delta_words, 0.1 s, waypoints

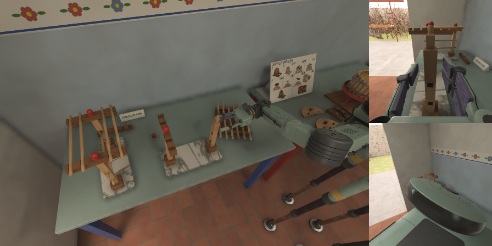R 175 622 514, -93 12 -34, -35 0 94, 50. Base. Camera 1590, 0 76 64, 100 0 0

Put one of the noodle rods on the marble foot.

R right 40 up 22 away 22 cw 1 close 23 B500500500
